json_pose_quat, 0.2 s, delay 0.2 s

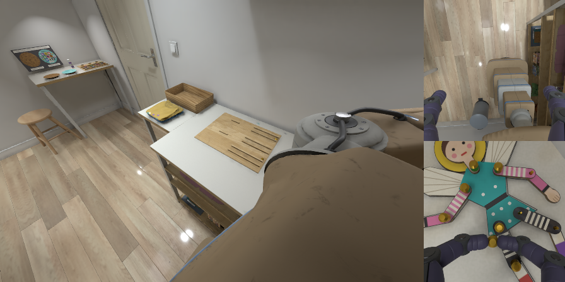R -85 -631 48, -19 -28 -94, -84 55 0, 9, tips 0 -15 130, 0 10 130. L 381 142 411, 0 0 -100, 0 -100 0, 126, tips 0 75 146, 0 -74 147. Base. Head -50 45. Camera 67 -65 584, 45 -54 -71, -77 -64 0
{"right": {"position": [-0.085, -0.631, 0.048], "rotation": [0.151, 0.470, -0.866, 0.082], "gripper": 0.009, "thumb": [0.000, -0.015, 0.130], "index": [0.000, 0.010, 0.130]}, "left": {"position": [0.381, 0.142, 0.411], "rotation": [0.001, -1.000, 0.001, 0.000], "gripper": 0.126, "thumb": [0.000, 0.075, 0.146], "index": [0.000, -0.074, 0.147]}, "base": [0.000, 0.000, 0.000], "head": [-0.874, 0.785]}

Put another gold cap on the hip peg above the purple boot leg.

{"right": {"position": [-0.087, -0.631, 0.047], "gripper": 0.000, "thumb": [0.000, -0.011, 0.127], "index": [0.000, 0.004, 0.126]}, "left": {"position": [0.379, 0.143, 0.411]}, "base": [-0.050, -0.001, 0.001], "head": [-0.871, 0.785]}
